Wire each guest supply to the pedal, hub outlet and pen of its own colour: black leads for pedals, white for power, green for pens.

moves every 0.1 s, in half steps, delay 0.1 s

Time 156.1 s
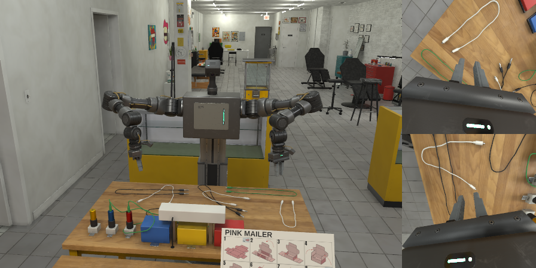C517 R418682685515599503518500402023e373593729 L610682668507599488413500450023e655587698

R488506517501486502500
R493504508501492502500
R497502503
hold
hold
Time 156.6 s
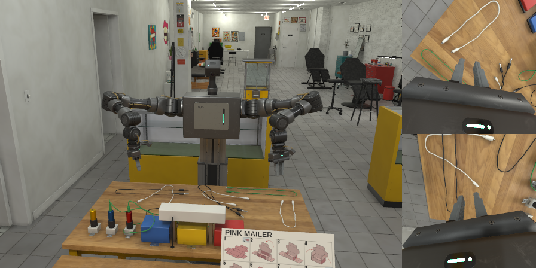C517 R416683687513599504525500403023e372593730 L610682667507599488413500450023e655587698

B500500496
B500500484
B500500467
R496500502 L496498500 B500500450
R493502503 L493498499 B500500439
B500500433
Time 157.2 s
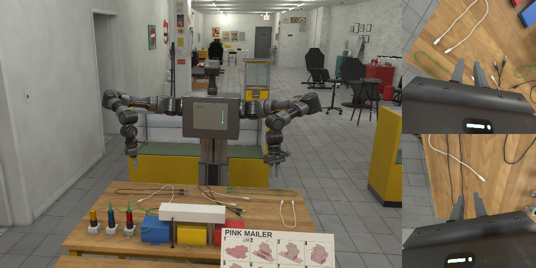C517 R407682700513599503514501401023e367593751 L597683658505599488408500460023e642587681

R497500503 B500500434
B500500438
B500500448
R504498498 B500500462
B500500480
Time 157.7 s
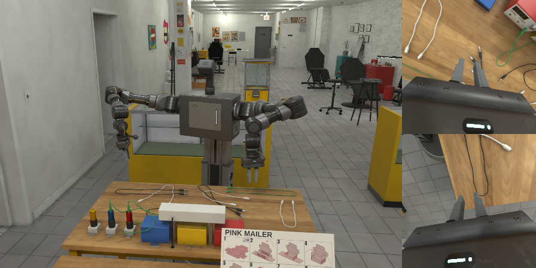C517 R391682728514599499492500400023e364593785 L567682645502599487402500482023e618587658

R503500497
L506500499
hold
R502498499 L503500501
hold
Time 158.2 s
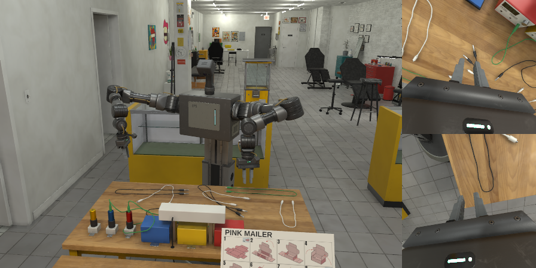C517 R390682731514599499490500401023e364593786 L565682644502599487401500484023e617587657

hold
hold
hold
hold
L498502501500496500500
